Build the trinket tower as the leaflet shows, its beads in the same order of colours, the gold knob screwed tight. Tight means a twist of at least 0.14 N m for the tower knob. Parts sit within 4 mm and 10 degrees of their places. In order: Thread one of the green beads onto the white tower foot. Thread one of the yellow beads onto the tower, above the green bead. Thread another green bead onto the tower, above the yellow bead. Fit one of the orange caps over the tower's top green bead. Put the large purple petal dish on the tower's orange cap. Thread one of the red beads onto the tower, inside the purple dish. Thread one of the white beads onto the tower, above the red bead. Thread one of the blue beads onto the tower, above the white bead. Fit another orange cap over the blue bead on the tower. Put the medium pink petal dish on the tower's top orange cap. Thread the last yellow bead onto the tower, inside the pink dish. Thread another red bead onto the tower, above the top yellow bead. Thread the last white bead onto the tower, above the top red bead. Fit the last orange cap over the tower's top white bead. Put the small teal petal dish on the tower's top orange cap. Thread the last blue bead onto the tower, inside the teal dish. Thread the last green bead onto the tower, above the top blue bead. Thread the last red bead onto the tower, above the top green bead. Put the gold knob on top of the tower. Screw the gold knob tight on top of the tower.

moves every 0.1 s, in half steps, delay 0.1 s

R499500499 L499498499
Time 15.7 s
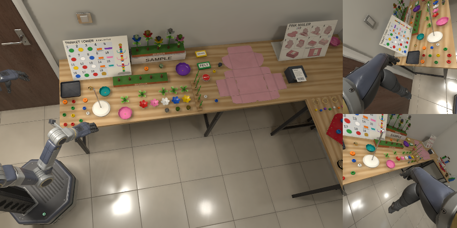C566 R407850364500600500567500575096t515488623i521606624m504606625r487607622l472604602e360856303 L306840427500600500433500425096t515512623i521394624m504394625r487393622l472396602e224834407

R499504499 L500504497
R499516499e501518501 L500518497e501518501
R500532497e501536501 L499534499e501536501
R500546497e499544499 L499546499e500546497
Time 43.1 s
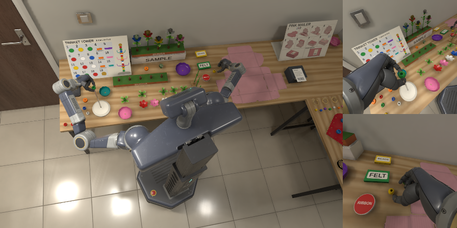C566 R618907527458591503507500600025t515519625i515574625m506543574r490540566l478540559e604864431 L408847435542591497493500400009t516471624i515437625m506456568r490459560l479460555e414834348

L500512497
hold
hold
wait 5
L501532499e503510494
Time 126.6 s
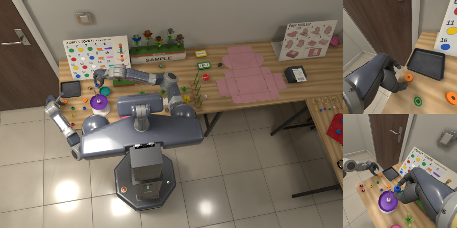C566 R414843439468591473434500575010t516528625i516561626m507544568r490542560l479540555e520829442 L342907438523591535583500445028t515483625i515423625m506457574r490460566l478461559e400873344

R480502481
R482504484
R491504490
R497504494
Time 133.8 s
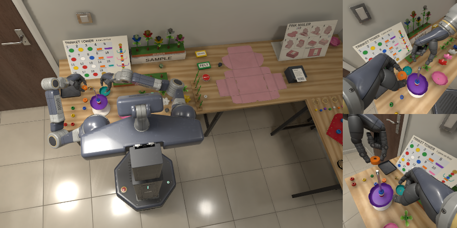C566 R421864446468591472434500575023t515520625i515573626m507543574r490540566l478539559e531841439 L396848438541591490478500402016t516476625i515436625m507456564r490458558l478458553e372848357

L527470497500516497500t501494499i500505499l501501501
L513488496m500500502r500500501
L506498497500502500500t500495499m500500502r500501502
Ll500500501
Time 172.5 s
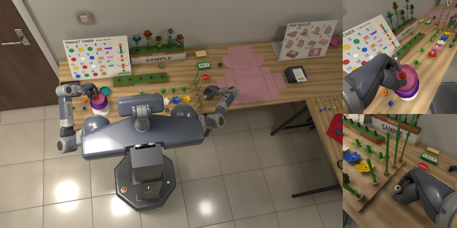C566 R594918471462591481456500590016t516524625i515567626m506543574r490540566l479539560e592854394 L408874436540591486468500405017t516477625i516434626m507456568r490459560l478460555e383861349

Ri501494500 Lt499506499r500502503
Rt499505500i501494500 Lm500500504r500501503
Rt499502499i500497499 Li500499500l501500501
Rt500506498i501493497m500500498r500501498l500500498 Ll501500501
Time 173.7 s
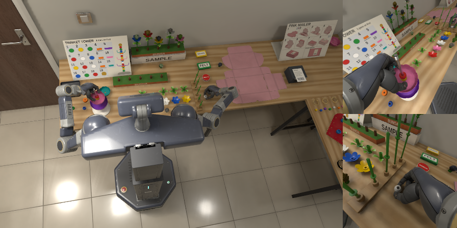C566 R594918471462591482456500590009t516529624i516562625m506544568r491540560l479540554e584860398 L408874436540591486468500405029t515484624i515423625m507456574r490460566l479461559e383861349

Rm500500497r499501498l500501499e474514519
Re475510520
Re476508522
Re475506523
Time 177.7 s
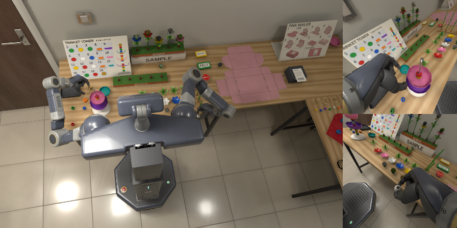C566 R570887418464591478448500585009t516530624i515562626m507544565r490542558l478541553e549809447 L393862440540591486468500405029t515484624i515423625m507456574r490460566l479461559e374851355

R415460540500494500500e422400501
R426470565500494500500e410428493
R444484584499494501500t501506499i501493498
R460492596t501504499i501495498m500500501r500500501
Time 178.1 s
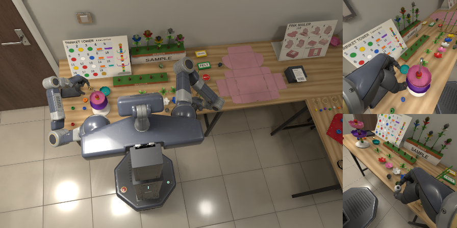C566 R551879431466591476443501582009t516530624i515562626m507544565r490542558l478541553e531792446 L393862440540591486468500405029t515484624i515423625m507456574r490460566l479461559e374851355

R469496602501496501500m500500502l500500501 L501498499
R472498599t500505499r500499502
R475500582
R483500562501498499500t500506499i500494499
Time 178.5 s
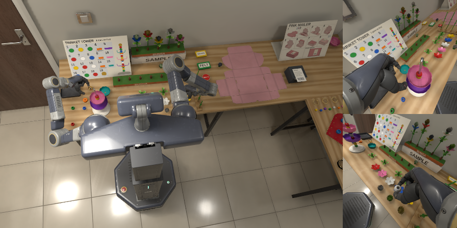C566 R545878450465590475442500581009t516529624i516562625m507544567r490542559l478541554e521790444 L393862440540591486468500405029t515484624i515423625m507456574r490460566l479461559e374851355

R492498532i500495499
R500498508t500505499
R503500500m500500501l501500501
hold
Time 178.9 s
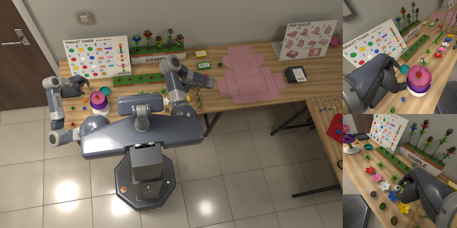C566 R543878456466591475441500581009t516529624i515563626m507544567r490541560l478541554e519790444 L393862440540591486468500405029t515484624i515423625m507456574r490460566l479461559e374851355

hold
hold
R503500497
R504502496 L504500499
hold
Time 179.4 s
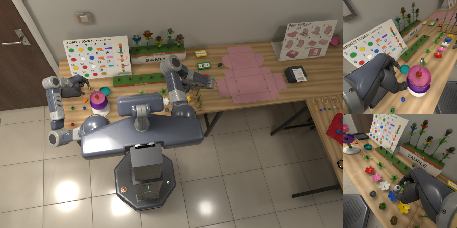C566 R544879456466591475441500581009t516529624i515563626m507544567r490541560l479541555e519790444 L393863440540591486468500405029t515484624i515423625m507456574r490460566l479461559e374851355

hold
L501498499
hold
B500502500
R501498499 B500510500
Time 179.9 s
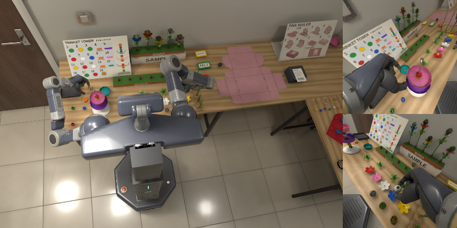C566 R544879456466591475441500581009t516529624i515563626m507544567r490541560l479541555e519791444 L393862441540591486468500405029t515484624i515423625m507456574r490460566l479461559e374851355

B500522500
B499535500
B499545500
B499553500
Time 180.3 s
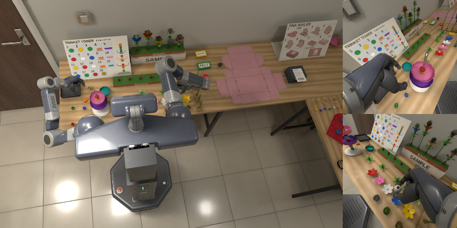C566 R528879453466591475441500581009t516529624i515563626m507544567r490541560l479541555e506790441 L377862437540591486468500405029t515484624i515423625m507456574r490460566l479461559e361851352

B499558500
B499560501
B499559501
B499556500
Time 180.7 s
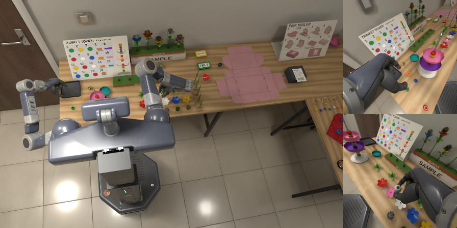C566 R502879447466591475441500581009t516529624i515563626m507544567r490541560l479541555e480790436 L351863431540591486468500405029t515484624i515423625m507456574r490460566l479461559e335851347

B500551500
B500544500
B499534501
B499523500
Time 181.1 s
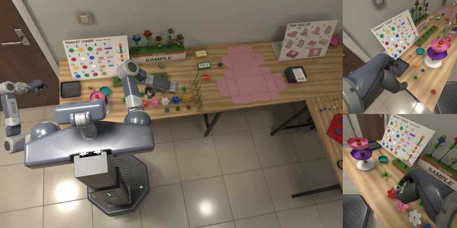C566 R485879444467591475441501581009t516529624i515563626m507544567r490541560l479541555e461791431 L334863428541590486468500405029t515484624i515423625m507456574r490460566l479461559e316851343

B500510500
hold
R506502500500500503500
hold
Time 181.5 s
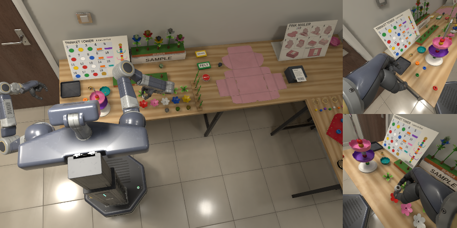C566 R484879443466591475441500581009t516529624i515563626m507544567r490541560l479541555e460791431 L333862427540591486468500405029t515484624i515423625m507456574r490460566l479461559e314851342

hold
hold
hold
L501498499
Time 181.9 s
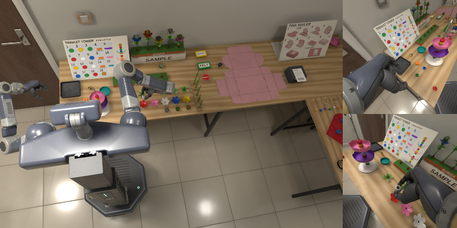C566 R483879443466591475441500580009t516529624i515563626m507544567r490541560l479541555e459791431 L333863427540591486468500405029t515484624i515423625m507456574r490460566l479461559e314851342

hold
hold
hold
Re487518501
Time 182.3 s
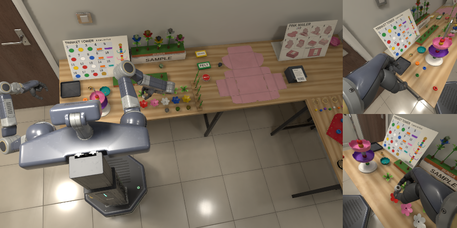C566 R483879443466591475441500581009t516529624i515563626m507544567r490541560l479541555e459791431 L333862427540591486468500405029t515484624i515423625m507456574r490460566l479461559e314851342

Re470542500
Re466554499
Re470556497
R489494497500498500500e465548491 L513508505500504500500
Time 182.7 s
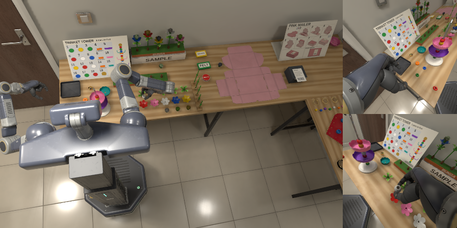C566 R483879443466591475441500580009t516529624i515563626m507544567r490541560l479541555e453801431 L333863428540591486468500405029t515484624i515423625m507456574r490460566l479461559e314851342

R465482497500494500500e451520482 L530528515500510500500
R441470497500492500500e443488473 L547548528500516500500
R422458498501490501500e431466463 L559562535500520500500
R412454496500488500500e427460453 L569570540500524500500
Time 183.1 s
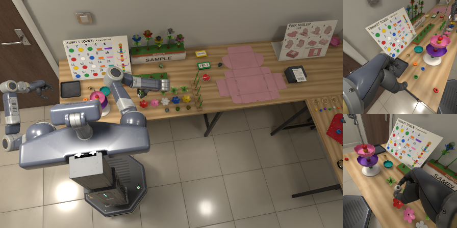C566 R471873443467591473436500577009t516529624i515563626m507544567r490541560l479541555e440800425 L342872433539590482458499409029t515484624i515423625m507456574r490460566l479461559e316854348

R411452495500486500500e429456446 L570570541501524501500
R412454496500488500500e435458441 L570572541501524501500
R412454496499488501500e439460436 L572570540503524500500
R411454497500486503500e446462435 L569566540501524499500
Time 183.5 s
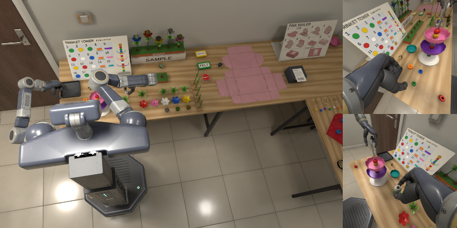C566 R452863442470591470429500570009t516529624i515563626m507544567r490541560l479541555e425791412 L357888442534591475442500419029t515484624i515423625m507456574r490460566l479461559e321856359

R412454496501486501500e446480433 L563564537500522500500
R412454496500488500500e445510431 L557556532501518501500
R411454495500488500500e448524431 L548546526503514500500
R411454495500488500500e456536437 L539536522503512500500
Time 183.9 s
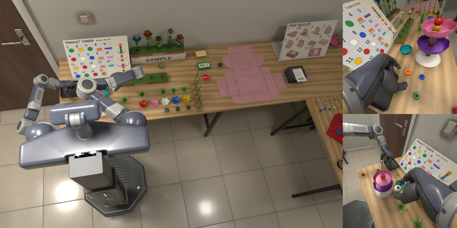C566 R432853442474591467422500563009t516529624i515563626m507544567r490541560l479541555e413790396 L369901449531590470430500428029t515484624i515423625m507456574r490460566l479461559e327856371

R412452496501488501500e467532446 L532528517501510501500
R424460497500488503500e476518456 L525522512500508500500
R441470497500492503500e487510471 L519516509500506500500
R465480497499494501500e491508481 L514510506
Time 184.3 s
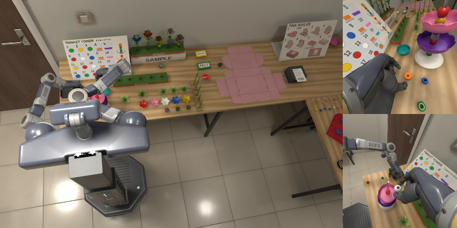C566 R415844441476591465417500556009t516529624i515563626m507544567r490541560l479541555e407795386 L374906453529590468426500433029t515484624i515423625m507456574r490460566l479461559e331855377

R486490497e496504493 L508504503501502501500
Re501502504 L504500502
hold
hold
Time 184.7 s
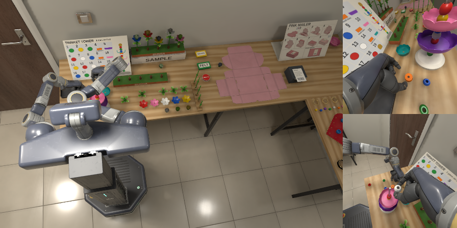C566 R413843441477590464417500555009t516529624i515563626m507544567r490541560l479541555e407795385 L375907453528591468425500434029t515484624i515423625m507456574r490460566l479461559e332854378

L503500497
hold
hold
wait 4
L502496496
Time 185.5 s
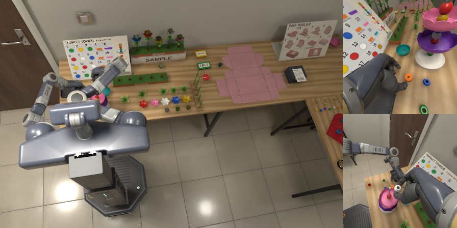C566 R413843441476590464417500555009t516529624i515563626m507544567r490541560l479541555e407795385 L375907453528591468425500434029t515484624i515423625m507456574r490460566l479461559e332855378

hold
hold
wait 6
R495500488 L507516493
R487502477 L512532489
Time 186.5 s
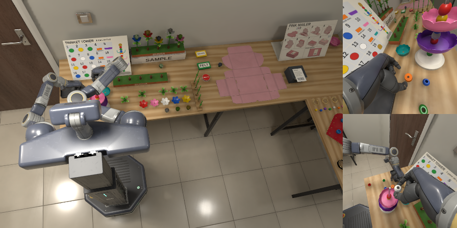C566 R413843441476590464417500555009t516529624i515563626m507544567r490541560l479541555e407796384 L375907453528591468425500434029t515484624i515423625m507456574r490460566l479461559e332855378

R484502474 L516540485
R487502477e490514474 L515542484
R494504484e493518487 L513534485
R498506491500500500500e496510493 L510524491
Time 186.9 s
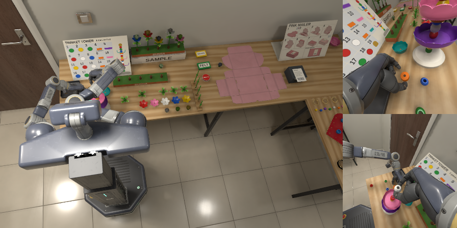C566 R409844436476591465417500555009t516529624i515563626m507544567r490541560l479541555e405798378 L378917450528591468425500434029t515484624i515423625m507456574r490460566l479461559e335859376

R500506497e499494496
R501506499e501492501 L503504497
R501508499e501498504 L502502496
R504512499e500502503
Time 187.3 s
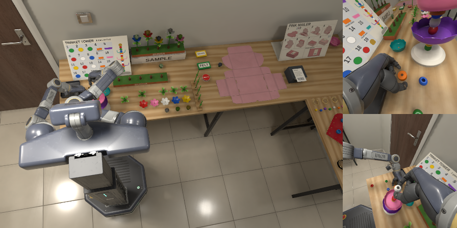C566 R409845435476591465417500555009t516529624i515563626m507544567r490541560l479541555e405797378 L379918450528591468425500434029t515484624i515423625m507456574r490460566l479461559e335859376

R504516499e501500504
R503522497e503498506
R501536499e501496504 Lt499500501
R503550500e500506506
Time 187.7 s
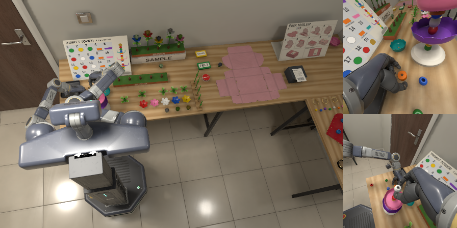C566 R409850435477590464417500555009t516529624i515563626m507544567r490541560l479541555e405797379 L379918450528591468425500434029t515484624i515423625m507456574r490460566l479461559e335859375

R503564500e501526513
R503574500e498538510
R501564499e500536508
R501544499e500524506
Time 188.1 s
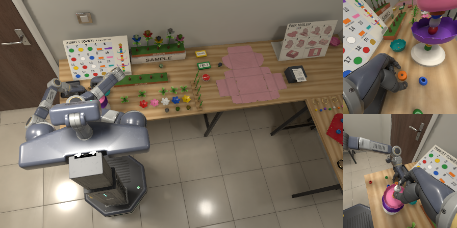C566 R409865435477590464417500555009t516529624i515563626m507544567r490541560l479541555e405803381 L379918450528591468425500434029t515483625i515423625m507456574r490460566l479461559e335860376

R501520499
Rt499505499 Lt499501499
R503500497
hold
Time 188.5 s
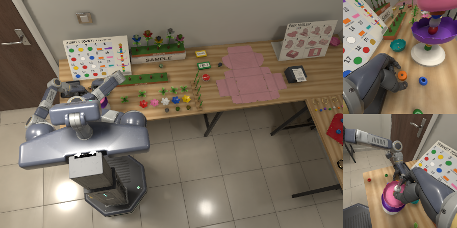C566 R409869435476591465417500555009t516529625i515563626m507544567r490541560l479541555e405804381 L379918450527591468425500434029t515483624i515423625m507456574r490460566l479461559e335859376

Rt500504499i501496499 Lt499496500i500504500
Rt500501500i500499500 Li500505500
Rt500499500i500501500 Lt500495500
Rt500498500i499502500 Lt500495500i500505500
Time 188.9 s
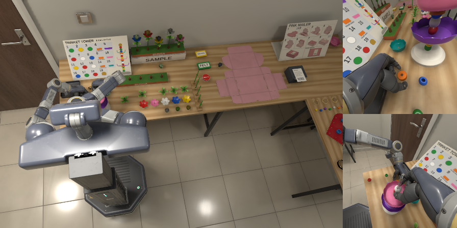C566 R409869435477591465417500555010t515529625i515563626m507544568r490541560l479541555e405804381 L379918450528591468425500434026t515483624i515426625m507456574r490460566l479461559e335859375

Rt501497500i500503500 Li500505500
Rt501496500i500504500 Lt499496500i500505500
Rt500493500i500508500m500500502r500500502l500500502 Lt499496500i500506500
Rm500499504l500498503 Lt499496500i500506500
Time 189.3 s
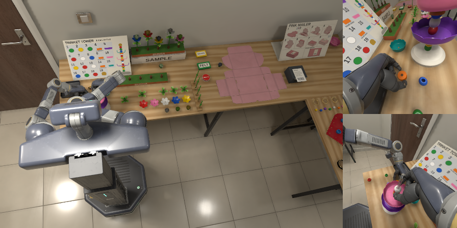C566 R409869435477591465417500555016t516525625i515567626m507544568r490541560l479541555e405804381 L379918450528591468425500434021t516479624i515429626m507456574r490460566l479461559e335859375

Rm499499505r500500502 Lt499495500i500506500
Rt499499500m499500504r500500502l500499503 Lt499495500i500507500
Rr500500502 Lt499498500i500505500
Rr500500502 Lt500496499i501507498
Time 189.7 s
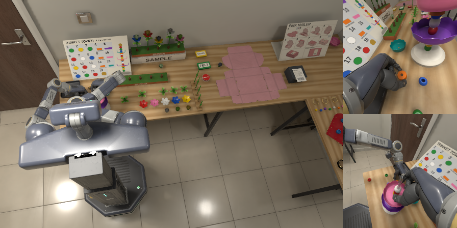C566 R409869435477591465417500555023t515520625i515573626m506544573r490541564l478539559e405804381 L379918450528591469425500434016t515476625i515433627m507456574r490460566l479461559e335859375

R503496500m500500501r500500502 L500500497t500492498i501509497m500500497r500500497l500500498
R507480507 L502478496
R513464518r500499501 L502450496t500491498i501510498m500500497r500500497l501500497
R524464535 L507426496t501493499i501507499m500500497r500500497
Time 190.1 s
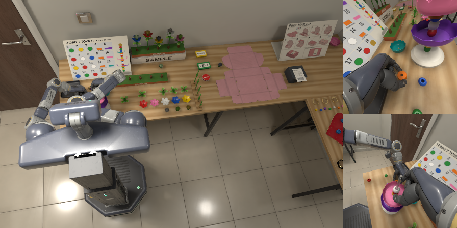C566 R410865437477591465417500555023t515520625i515573626m506543574r490541565l478539559e406803382 L379913449528591468425500434015t515476624i515435626m507456571r490460563l479461557e334859375

R533480551 L514412495i501506499m500500497l500500498e476482500
R538514563e529512571 L523404493r500499498l500499498e476478503
R538548568e536528575 L529400490t500493499e480476508
R537564570e542540573 L532398490i501507498e484474512
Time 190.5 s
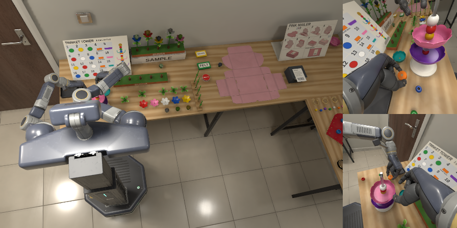C566 R417867451477590464417500555023t515520625i515573626m506543574r490540566l478539559e412806396 L383893448527591469425500434015t515476625i515434626m507456568r490459560l479460555e329855375

R538564568e547544569 L532398487t500492498i501508498m500500499e485472516
R537564567e552542566 L535398485t501491498i501509498r499499499l500500499e489470521
R537564567 L539398486t501490498m500500498r499499498l500499499e492468527
R537564567 L542400486m500500498l500499498e493464531
